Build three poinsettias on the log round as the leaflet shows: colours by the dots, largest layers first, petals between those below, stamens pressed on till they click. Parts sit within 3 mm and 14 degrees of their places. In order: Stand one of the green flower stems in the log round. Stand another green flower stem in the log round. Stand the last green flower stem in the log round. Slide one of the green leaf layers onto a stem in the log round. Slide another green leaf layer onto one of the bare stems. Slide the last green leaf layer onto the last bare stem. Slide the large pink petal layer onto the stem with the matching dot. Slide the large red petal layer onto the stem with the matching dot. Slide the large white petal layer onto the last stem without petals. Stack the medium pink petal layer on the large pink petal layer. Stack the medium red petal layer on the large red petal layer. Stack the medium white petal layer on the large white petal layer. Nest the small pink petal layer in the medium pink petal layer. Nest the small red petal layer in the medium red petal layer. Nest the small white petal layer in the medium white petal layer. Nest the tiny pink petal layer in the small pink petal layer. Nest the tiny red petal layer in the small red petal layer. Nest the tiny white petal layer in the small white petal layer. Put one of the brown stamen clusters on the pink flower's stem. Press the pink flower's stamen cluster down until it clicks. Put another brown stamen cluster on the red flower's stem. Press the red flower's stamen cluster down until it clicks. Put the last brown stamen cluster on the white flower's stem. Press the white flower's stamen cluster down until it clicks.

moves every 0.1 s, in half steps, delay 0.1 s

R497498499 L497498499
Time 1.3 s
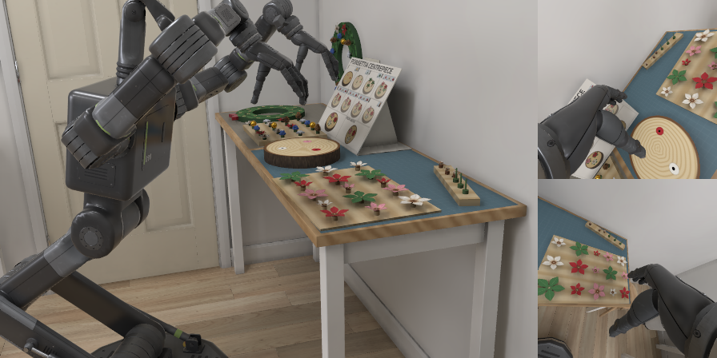C517 R501556587500600500598500481096t515488623i521606624m504606625r487607622l472604602e457519515 L528557680500600500402500518096t515512623i521394624m504394625r487393622l472396602e460556728

B500500503
B501501512
B502501525
L497496499 B504502538
B504503548
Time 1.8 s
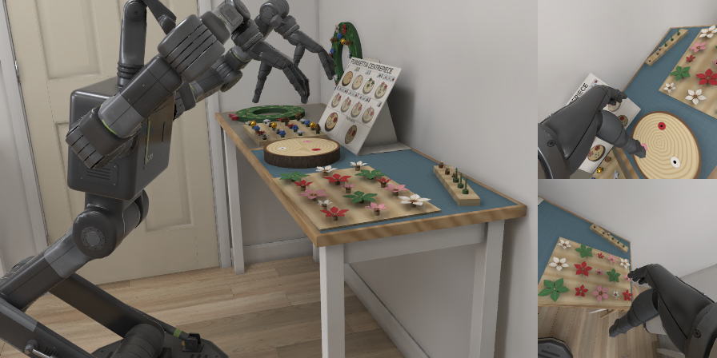C517 R502556593500600500599500486096t515488623i521606624m504606625r487607622l472604602e461518518 L525557687499600500401499513096t515512623i521394624m504394625r487393622l472396602e457557730

B505504558
B506504567
B507505575
R498498496 B507505579
B507505581
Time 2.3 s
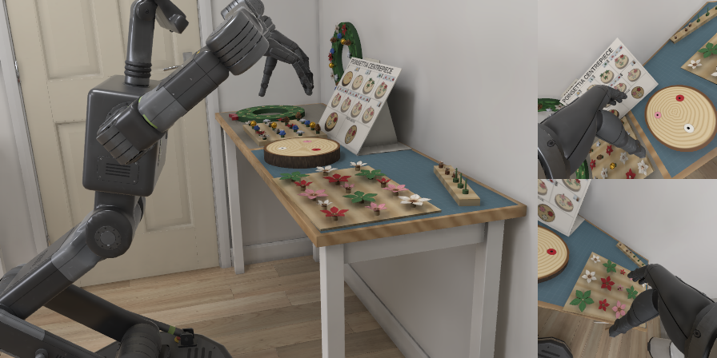C517 R505556619500600500600500509096t515488623i521606624m504606625r487607622l472604602e481518536 L507557716500600500400500491096t515512623i521394624m504394625r487393622l472396602e432556742

B507505582
B507505580
B506505578
B506505573
B506504565
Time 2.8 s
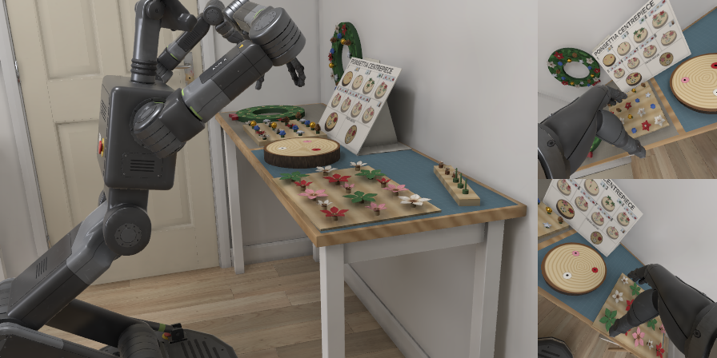C517 R499556655500600500592500539096t515488623i521606624m504606625r487607622l472604602e503518571 L471557748500600500408500461096t515512623i521394624m504394625r487393622l472396602e388556750

B505503555
B504503545
B503502533
B502501521
hold
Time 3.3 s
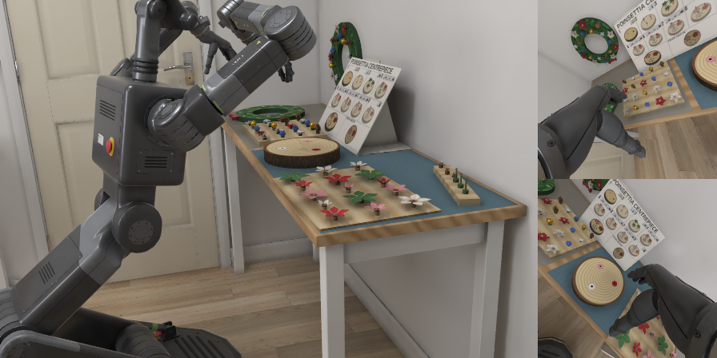C517 R493556671500600500586500552096t515488623i521606624m504606625r487607622l472604602e509518587 L452557759500600499415500448096t515512623i521394624m504394625r487393622l472396602e371556749

hold
hold
hold
hold
hold
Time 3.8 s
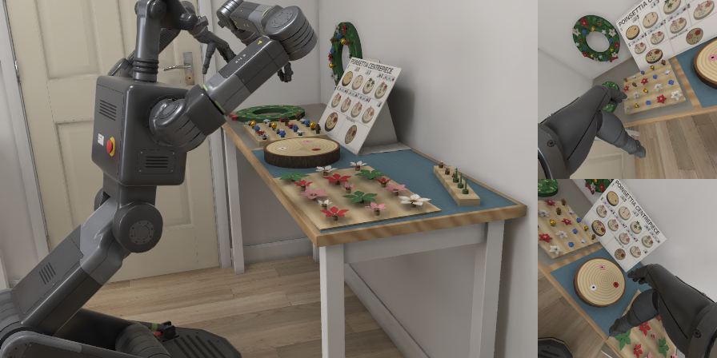C517 R493556672500600500585500552096t515488623i521606624m504606625r487607622l472604602e509519589 L451557759500600500415500447096t515512623i521394624m504394625r487393622l472396602e369556749

Ri499500500m500491500r500498500
Ri497500500m500470494r500475500l501490505
Ri495500500m501447474r501445484l504460505
Ri495500500m502449453r502441459l507438483
Rm502470457r502462446l506448457
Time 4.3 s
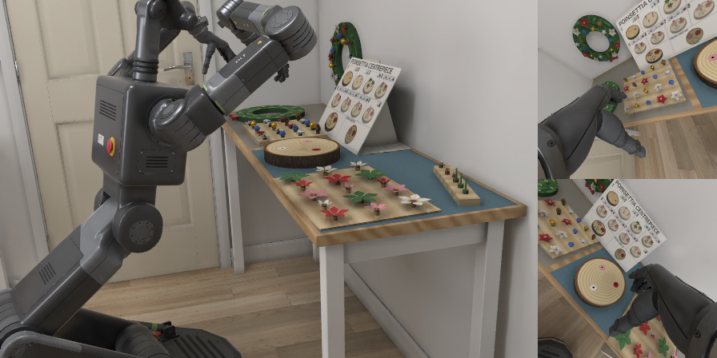C517 R493556672500600500585500552076t515488623i516605624m505553600r488553605l476563606e509519589 L451557759500600500415500447096t515512623i521394624m504394625r487393622l472396602e369556749

Rr501487462l503476456
Rl500497473
Rr501500496l500500493
Rm500500499l501500498
Rl501500498
Rl501500498
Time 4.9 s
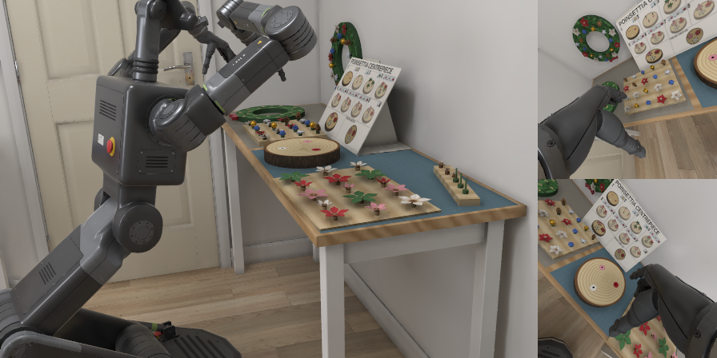C517 R493556672500600500585500552072t515488623i515605624m506544574r490540566l479538561e509519589 L451557759500600500415500447096t515512623i521394624m504394625r487393622l472396602e369556749

Rl500500499
Rl500501499
R496500497502500504500
R493502499505502509500
R487506501507504517500e505504493
R480510502510508526500e508506489
R474512503513510536500e509508484
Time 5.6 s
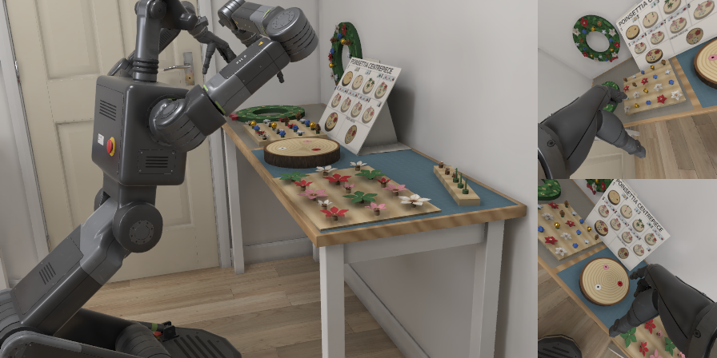C517 R491557672492600503586505551072t515488623i515605624m506544574r491540566l479539559e510519589 L451557759500600500415500447096t515512623i521394624m504394625r487393622l472396602e369556749

R468510504516514546500e513514482
R460508506519518556500e515518478
R455500509521524564500e518520474
R450492509523530574500e519524469
R450478509521536584500e521528463
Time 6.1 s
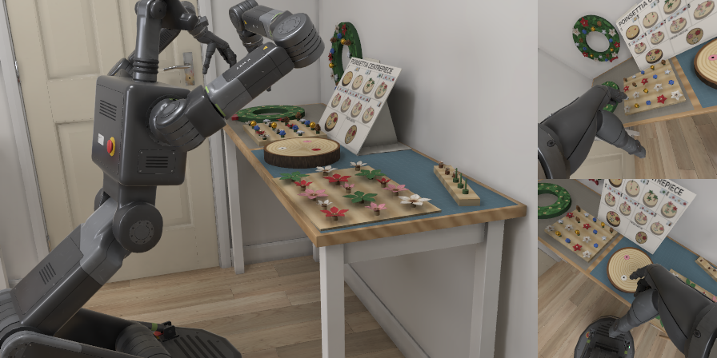C517 R479558676449582524583540539072t515488623i515605624m506544574r491540566l479539559e514523582 L451556759500600500415500447096t515512623i521394624m504394625r487393622l472396602e369556749

R453466510520540594500e520530462
R461448512517546605500e518528458
R473432513513552614500e520534453
R493418513508556623500e519538448
R517408511504560632500e518542449
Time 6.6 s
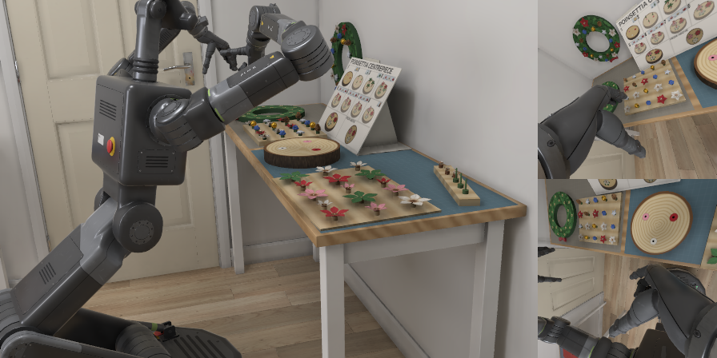C517 R470543681421515560535591523072t515488623i515605624m506544574r491540566l479539559e518531572 L451557759500600500415500447096t515512623i521394624m504394625r487393622l472396602e369557749

R550400509500562641500e517546443
R582402503497562648500e513546440
R614412496494562656500e509548442
R644428487492560664500e505546438
R668454474492558669500e502546437
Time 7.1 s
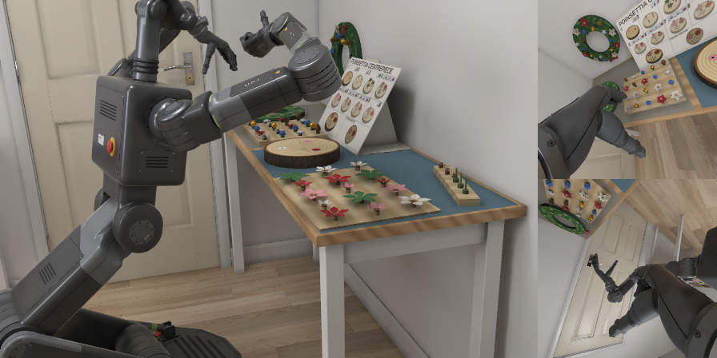C517 R489520683480455587442577526072t515488623i515605624m506544574r491540566l479539559e520538561 L451557759500600500415500447096t515512623i521394624m504394625r487393622l472396602e369557749

R687484459495556674500e498544435
R695518443499556676500
R691550432505556671500
R670558427510556652500
R640556427513556627500
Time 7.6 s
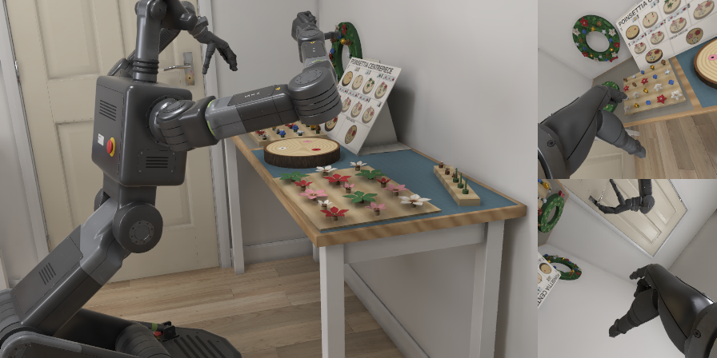C517 R537524672566497575429465561072t515488623i515605624m506544574r491540566l479539559e519548546 L451557759500600500415500447096t515512623i521394624m504394625r487393622l472396602e369557749

R609548429513556602500e491506475
R588546427511556590500e491500480
R571552422509556582500
R556560419507556579500
R540566419505554575500
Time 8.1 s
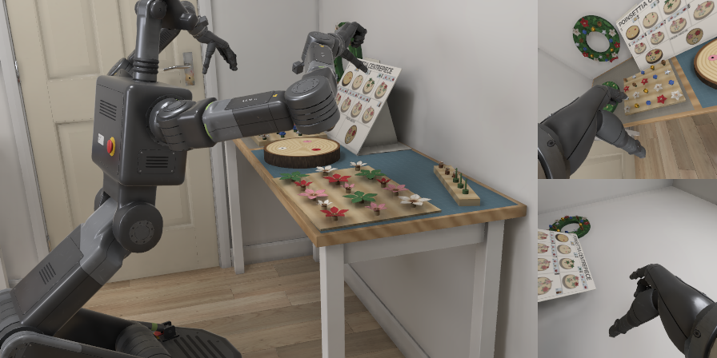C517 R562541651571557541516430569072t515488623i515605624m506544574r491540566l479539559e517552538 L451556759500600500415500447096t515512623i521394624m504394625r487393622l472396602e369556749

R525568418503552571500
R512566418502550565500
R500564420499548560500
R490560423496546555500
R483554427495542549500
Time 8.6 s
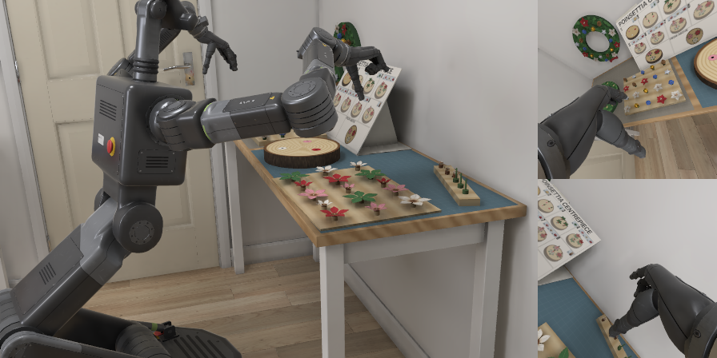C517 R564559631543588518574454549072t515488623i515605624m506544574r491540566l479539559e515552535 L451557759500600500415500447096t515512623i521394624m504394625r487393622l472396602e369556749

R477548433495538544500
R473540439494534540500
R472532445492530536500
R473526451493526529500
R476522456493522524500
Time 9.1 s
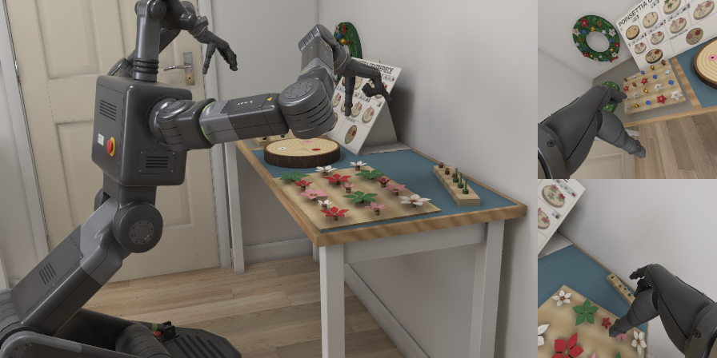C517 R558568618518598507594481529072t515488623i515605624m506544574r491540566l479539559e514552533 L451557759500600500415500447096t515512623i521394624m504394625r487393622l472396602e369556749

R479516466494518519500
R483510473494514515500
R488506482496510509500
R492502489497506506500
hold
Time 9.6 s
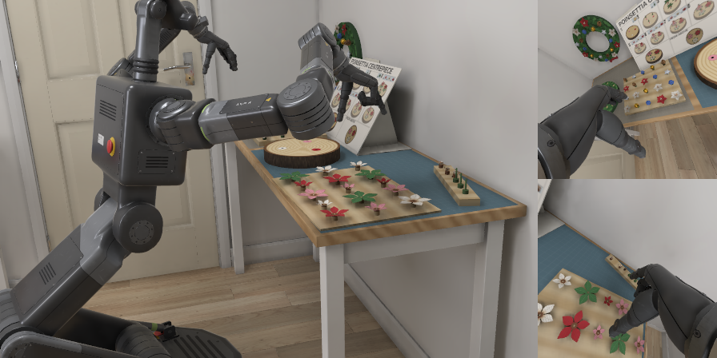C517 R553572611506600501598494517072t515488623i515605624m506544574r491540566l479539559e513552532 L451557759500600500415500447096t515512623i521394624m504394625r487393622l472396602e369556749

hold
R499498498
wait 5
R496496497
hold
hold
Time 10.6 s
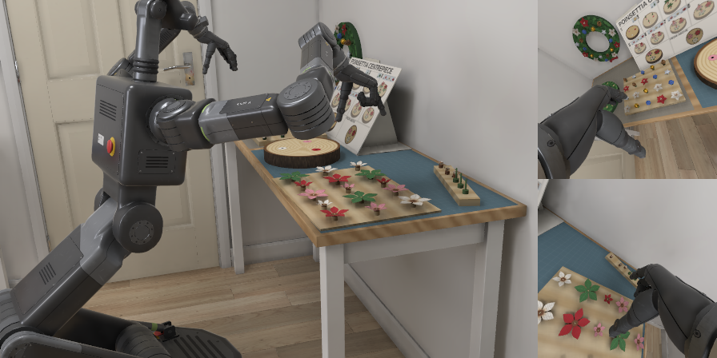C517 R553572610505600501599495516072t515488623i515605624m506544574r491540566l479539559e513552532 L451557759500600500415500447096t515512623i521394624m504394625r487393622l472396602e369556749

R499498498
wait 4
R510502501t500502501i500492502
R523508505t500507502i500487502
R548518512t500512501i500484497
R569526517t500513501i500488494
R588534523i500489487
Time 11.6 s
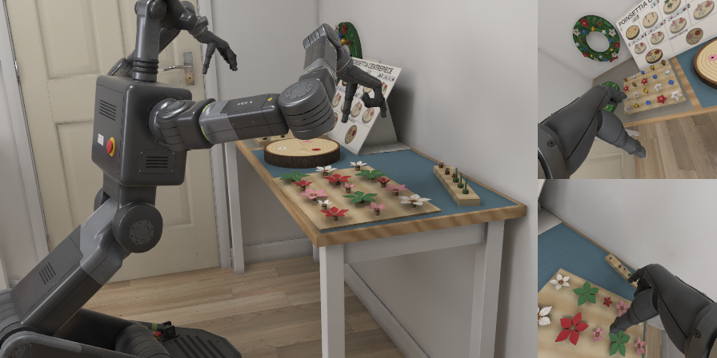C517 R557574612505600501599495516058t515494625i515592625m506544574r491540566l479539559e514552533 L451556759500600500415500447096t515512623i521394624m504394625r487393622l472396602e369556749

R596538525t500506496i501489485
R596536525501500497500t500507491i501490489
R587532521t500511484i501490495
R563522515t501511485
R539514508t501511490i501495500e509502520
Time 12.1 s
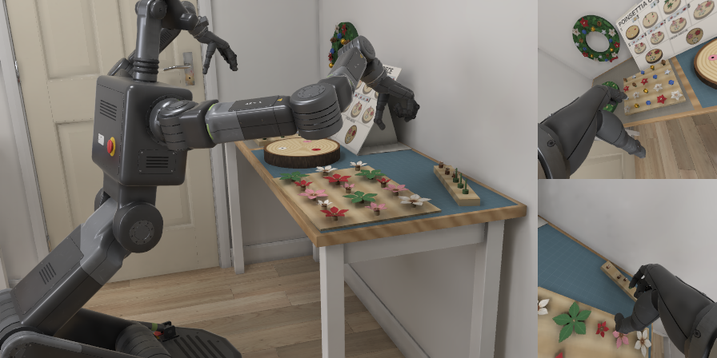C517 R581583618504600501599495516030t516513613i517572608m506544574r491540566l479539559e520556545 L451557759500600500415500447096t515512623i521394624m504394625r487393622l472396602e369557749

R518504504t501510496i500496500e503496510
Rt501508499i500499500
Rt500500499i500497499m500500499r500500499
Rt500497500i500499500m500499500
Rt500502500m500500501
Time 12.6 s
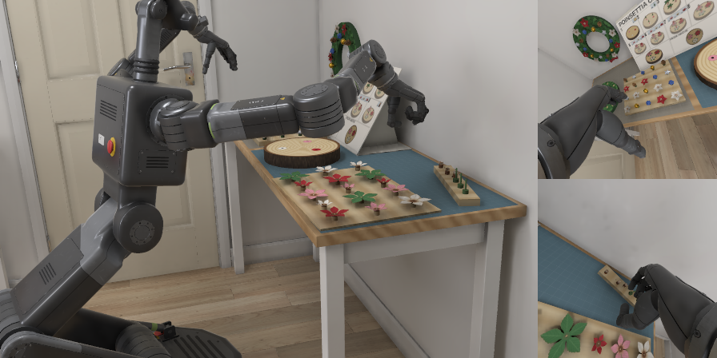C517 R584584619505600501599495516017t517524606i517568608m506544574r491540566l479539559e521555546 L451556759500600500415500447096t515512623i521394624m504394625r487393622l472396602e369557749

Rm500500501
Rr500500501
Rt500501499i500498499m500500499r499500500
Rt501503499i501495498m500500497r499500498l500500498
Rt500499500i500499500m500501500r499500500l500499500
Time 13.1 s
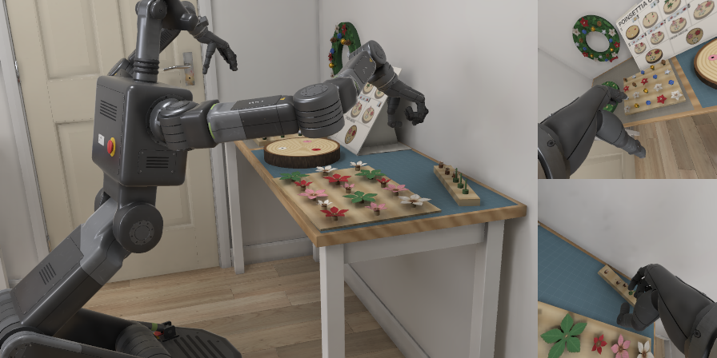C517 R584585619505600501599494516015t517525606i517567608m506543574r490540566l479539559e521555546 L451557759500600500415500447096t515512623i521394624m504394625r487393622l472396602e369557749

Rt500502500i500498500m500500499r500500499l500500499
Rt500500501i499503501m500500502r500500501l500500501
hold
hold
hold
hold
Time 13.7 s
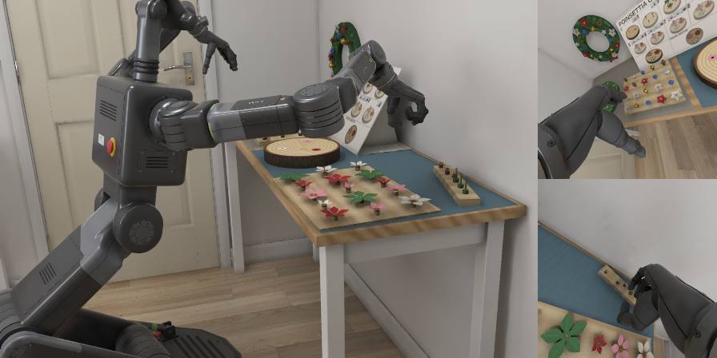C517 R584584619505600501599494516013t517527607i517567608m506543574r490540566l478539559e521555546 L451557759500600500415500447096t515512623i521394624m504394625r487393622l472396602e369557749

hold
R504502495
R515510490
R530522479
R544534471
R559546463
R570554457
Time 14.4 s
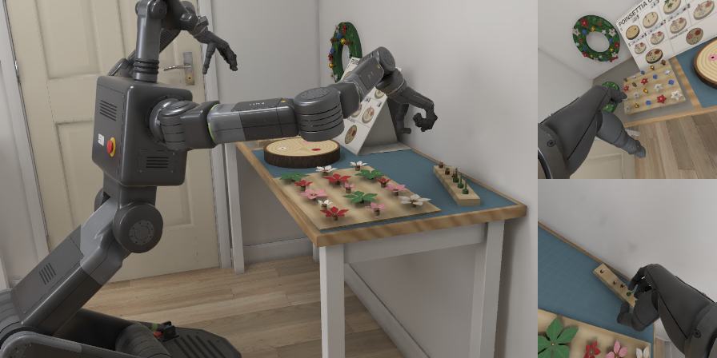C517 R593591614505600501599495516013t517527607i517567608m506543574r490540566l478539559e521558545 L451557759500600500415500447096t515512623i521394624m504394625r487393622l472396602e369557749

R575556454
R573554455
R566550459499500498500
R556542465e506512519
R541530475
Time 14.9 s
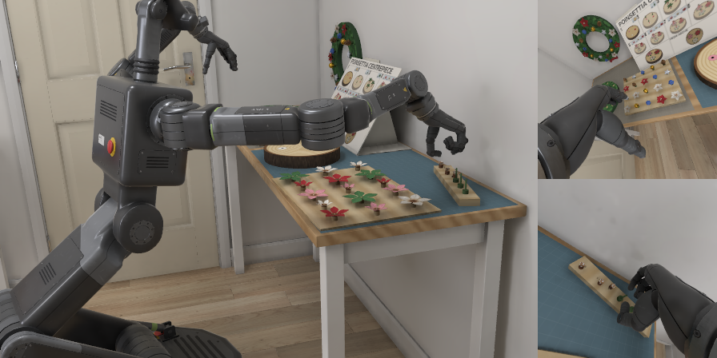C517 R609604604505600500599495516013t517527607i517567608m506543574r490540566l478539559e522564548 L451556759500600500415500447096t515512623i521394624m504394625r487393622l472396602e369557749

R525516484
R511506492
R503500496
hold
hold
hold
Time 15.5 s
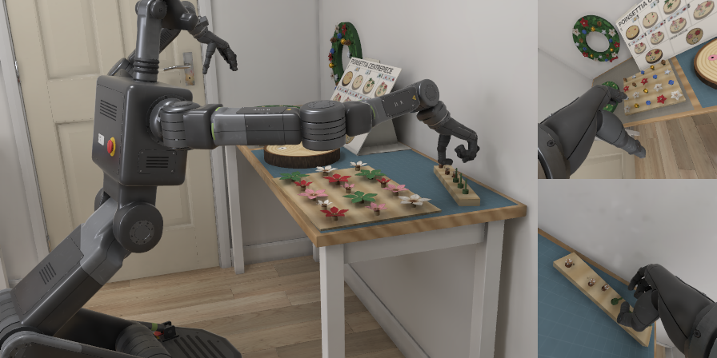C517 R613607602505600500599495516013t517527607i517567608m506543574r490540566l478539559e523564550 L451557759500600500415500447096t515512623i521394624m504394625r487393622l472396602e369557749

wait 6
R498496501
hold
hold
R498506501
R498516501
R498530501
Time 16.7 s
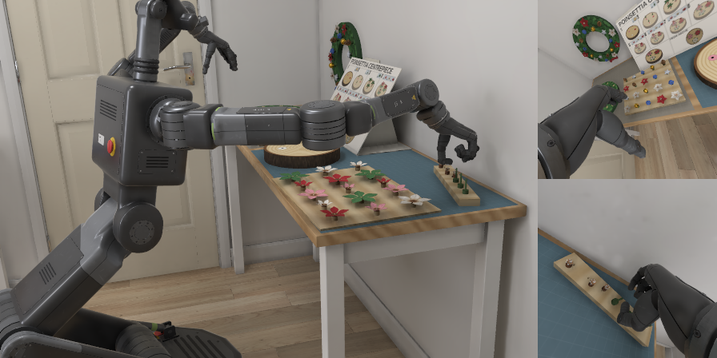C517 R613607602506600500599494516013t517527607i517567608m506543574r490540566l478539559e523565550 L451556759500600500415500447096t515512623i521394624m504394625r487393622l472396602e369557749

R500536500
R500538500
R500536500
R497530499
R497522499
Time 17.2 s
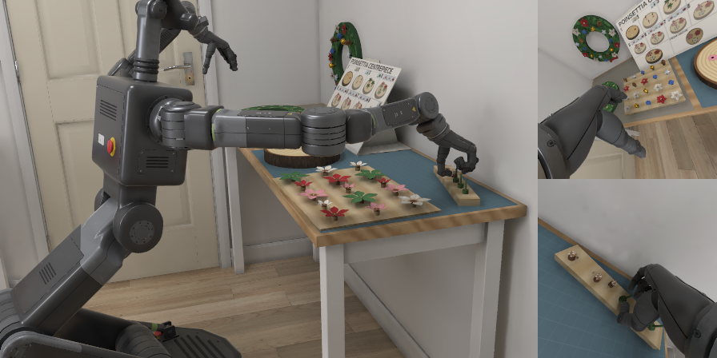C517 R613615602505600500599495516013t517527607i517567608m506543574r490540566l478539559e523568550 L451557759500600500415500447096t515512623i521394624m504394625r487393622l472396602e369557749

R499512498
hold
hold
hold
Rt500505500i500495500
hold
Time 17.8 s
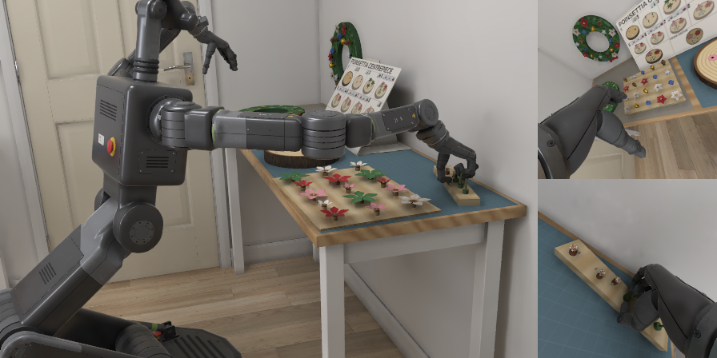C517 R613619602506600500599494516013t517527607i517567608m506543574r490540566l478539559e523569550 L451557759500600500415500447096t515512623i521394624m504394625r487393622l472396602e369557749

Ri500495500
Ri500495500
Rt500501500i500495500
Rt500502500i500495500
Rt500499500
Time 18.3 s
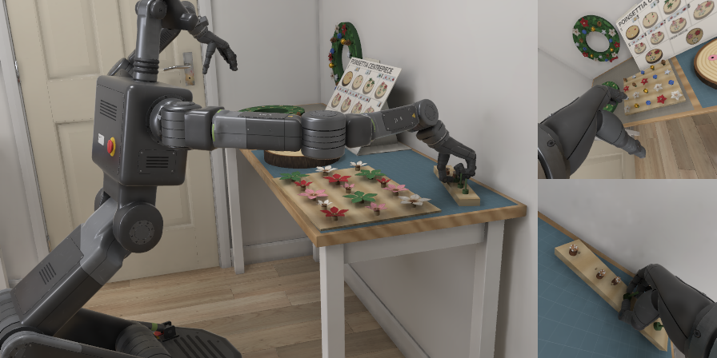C517 R613619602506600500599494516005t517532607i518560608m506543574r490540566l478539559e523569550 L451557759500600500415500447096t515512623i521394624m504394625r487393622l472396602e369557749

Rt501501498i501498498m500500499
R497498499t501503497i501496497m500500497r500500497l501500498
Rt501505498
Ri500496499m500500497l501501497
Rm500500497r500500497
R499494498i501495498m500500497l501500498
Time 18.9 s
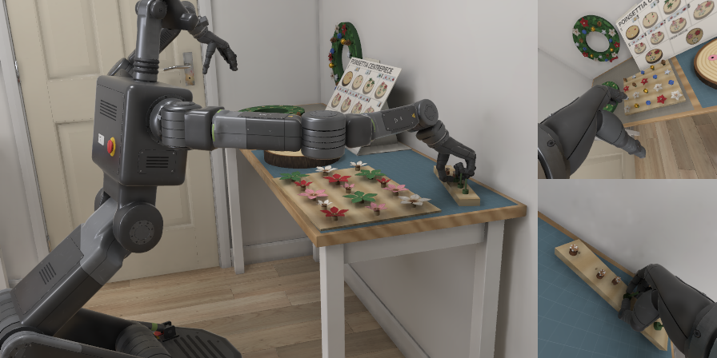C517 R613619602506600500599494516003t518533606i518558608m506544571r490540563l479540557e523569550 L451557759500600500415500447096t515512623i521394624m504394625r487393622l472396602e369557749

R499488498m500500497r500500497l500500498
R497480499
R497474499m500500497r500501497l500500498
R498468501
R500460500m500500497r500501498l500501498
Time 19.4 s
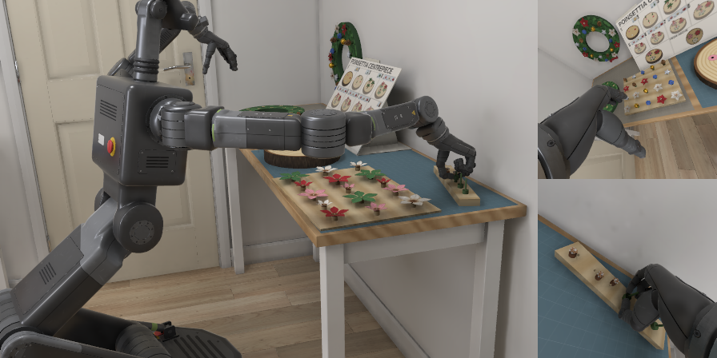C517 R613615602506600500599494516003t518533606i519558608m506544566r490540559l478540554e523568550 L451557759500600500415500447096t515512623i521394624m504394625r487393622l472396602e369557749

R498460501
R499464498
R497476499m500501498r500501499l500501498e501486502
hold
hold
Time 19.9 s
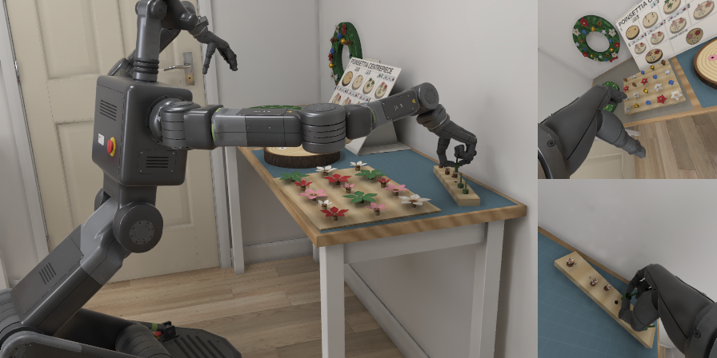C517 R613608602505600501599494516003t518533606i519558608m506544564r490541557l478541552e523566550 L451557759500600500415500447096t515512623i521394624m504394625r487393622l472396602e369557749

Rr500501499
hold
R497498499
R492496507500498500500
R483490519500496500500
R467482539500492500500
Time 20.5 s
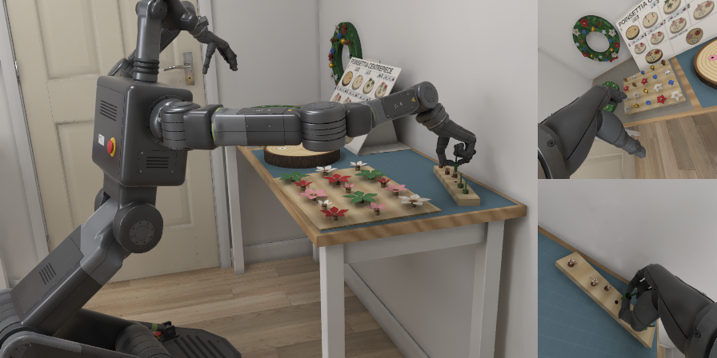C517 R612608604505600500598495517003t518533606i519558608m506545563r490542556l478542550e523565550 L451556759500600500415500447096t515512623i521394624m504394625r487393622l472396602e369557749

R451476557500488500500
R436472574500486500500
R429472582500486500500e505486513
R426478586500482500500e504486516
R428486585498478501500e504490520
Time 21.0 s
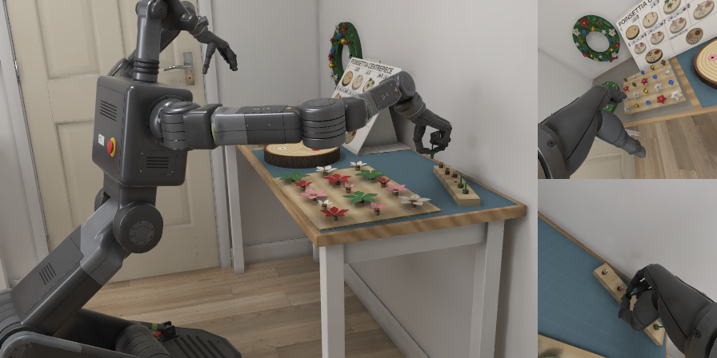C517 R599603619506600501596494526003t518533606i519558608m506545563r490542556l478542550e523563550 L451557759500600500415500447096t515512623i521394624m504394625r487393622l472396602e369557749

R428492585498476501500e506496524
R425496587499476503500e507498530
R424498590501476502500e508498535
R422496591500476500500e508496539
R422498591500474500500e509498545
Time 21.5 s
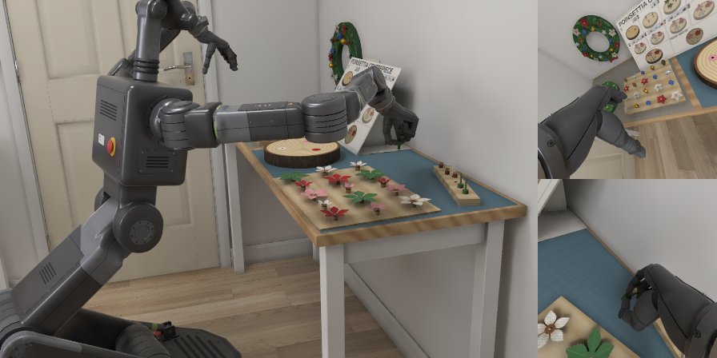C517 R582601641505600501589495545003t518533606i519558608m506545563r490542556l478542550e524562556 L451556759500600500415500447096t515512623i521394624m504394625r487393622l472396602e369557749

R422498591500474500500e508498548
R424498590500476500500e507498553
R424498590500476500500e505498559
R424498590498476501500e502498563
R424498590500474500500e501498564
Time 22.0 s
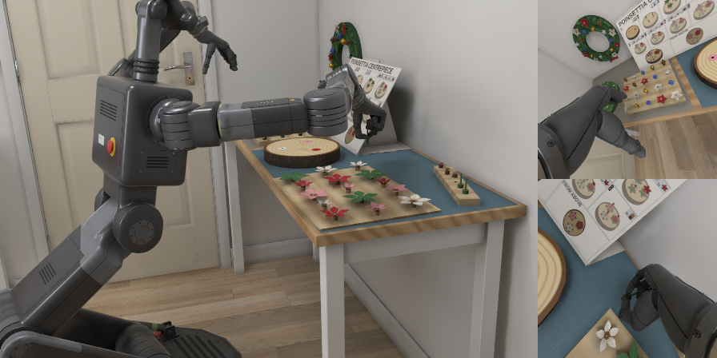C517 R564602663505600501578495562003t518533606i519558608m506545563r490542556l478542550e526561568 L451557759500600500415500447096t515512623i521394624m504394625r487393622l472396602e369557749

R424500590500474500500e499498569
R423502588501474502500
R424504590501476502500
R424506590500480500500
R424508590500482500500e483502585
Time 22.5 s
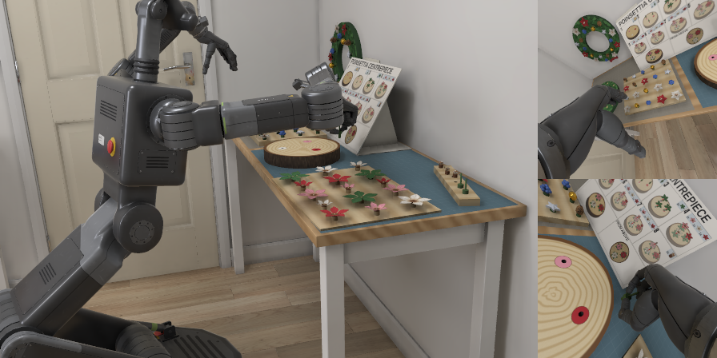C517 R544603688504600502562496578003t518533606i519558608m506545563r490542556l478542550e525561588 L451557759500600500415500447096t515512623i521394624m504394625r487393622l472396602e369557749

R425508587500482500500t499503498i501495497e479500582
R430510580500482500500e476502577
R438510570500484500500e477506570
R456506549500490500500
R470504533500494500500
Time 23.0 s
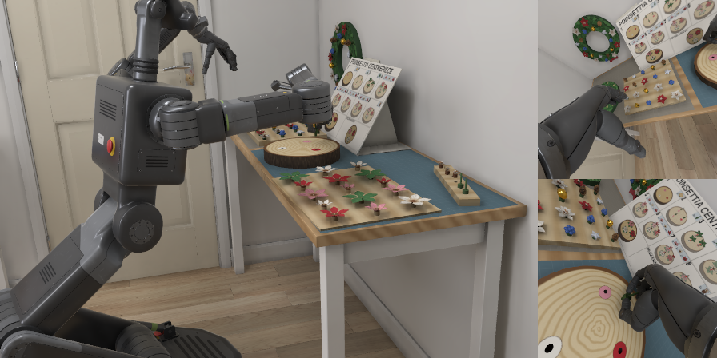C517 R528606706504600501551497586003t518533606i519558608m506545563r490542556l478542550e520562605 L451557759500600500415499447096t515512623i521394624m504394625r487393622l472396602e369557749

R486498512502498499500
hold
hold
hold
R499498498
hold
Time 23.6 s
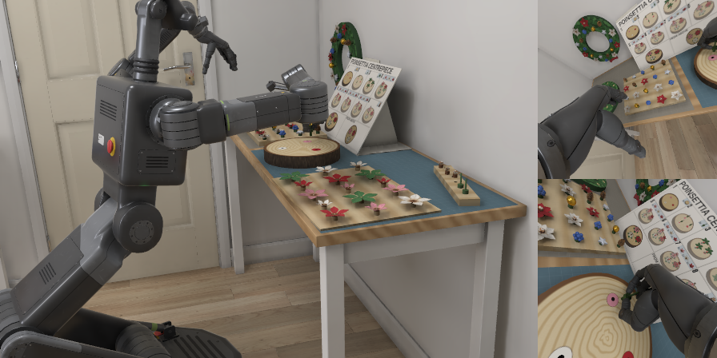C517 R527606708504600502551497586003t518533606i519558608m506545563r490542556l478542550e519562607 L451557759500600500415500447096t515512623i521394624m504394625r487393622l472396602e369557749

R499498498
hold
hold
hold
hold
R500498496
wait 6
R493502499
R487508501
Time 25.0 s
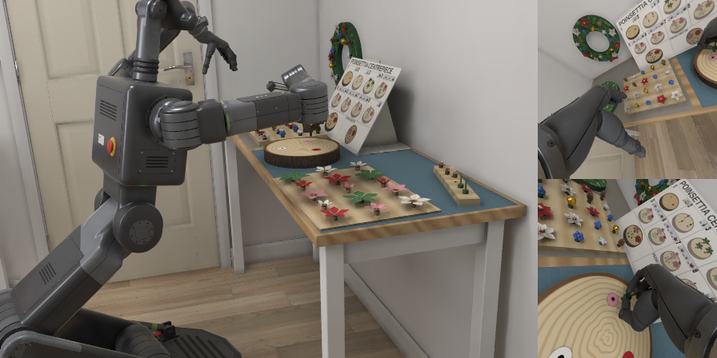C517 R527606708504600502551497586003t518533606i519558608m506545563r490542556l478542550e520562607 L451557759500600500415500447096t515512623i521394624m504394625r487393622l472396602e369557749

R483514502501500502500
R486516503
R492514502
R497512499
R498510496
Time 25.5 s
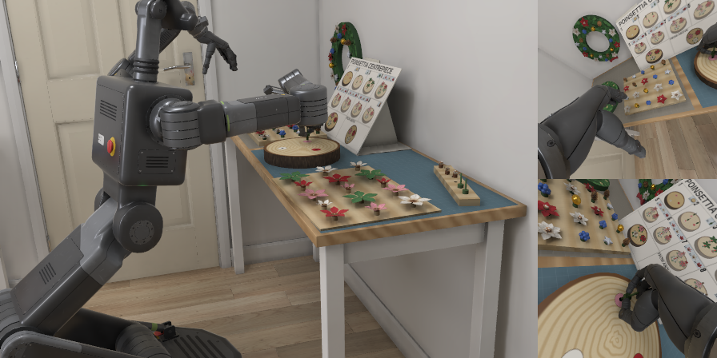C517 R524610709503600502551497586003t518533606i519558608m506545563r490542556l478542550e519564608 L451557759500600500415500447096t515512623i521394624m504394625r487393622l472396602e369557749

R498510496
hold
R501500497
hold
hold
R499502498
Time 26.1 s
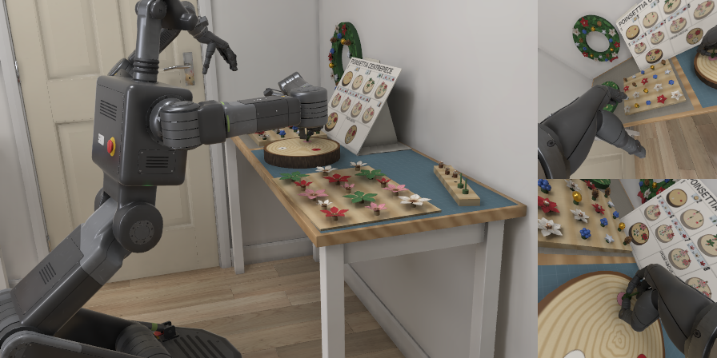C517 R524611709503600502551497586003t518533606i519558608m506545563r490542556l478542550e519565608 L451557759500600500415500447096t515512623i521394624m504394625r487393622l472396602e369557749

R499508498
R499512498
R501510497t500502499i501496498
Rt500501499i500499499
Rt500499500i500501500
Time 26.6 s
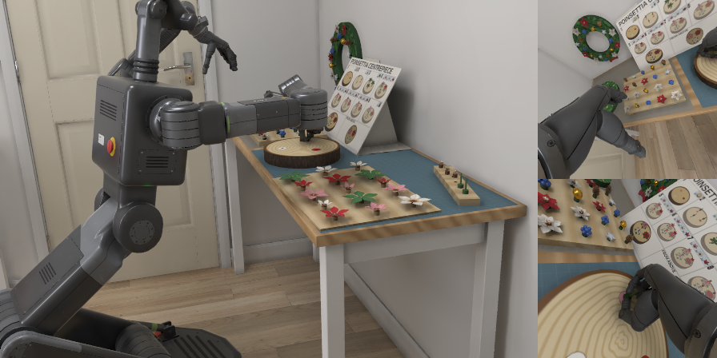C517 R524614709503600502551497586003t518533606i519559608m506545563r490542556l478542550e519567608 L451557759500600500415500447096t515512623i521394624m504394625r487393622l472396602e369557749

Rt500498500
Rt500497500i500502500
Rt500497500i500502500
Rt500495501i499506500m500500502r500499501l500499501
R498498496t500498500m500499506r500497503l501497503
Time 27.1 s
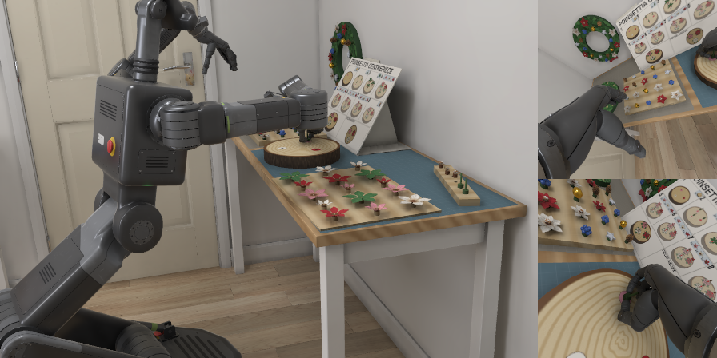C517 R524614709503600502551497586008t518530606i519561608m506545563r490542556l478542550e519567608 L451557759500600500415500447096t515512623i521394624m504394625r487393622l472396602e369557749

Rr500498506l500499504
Rm500500506l501499503
Rm500500506r500500503l501500506
Rr500500502
Rm500500503r500500502
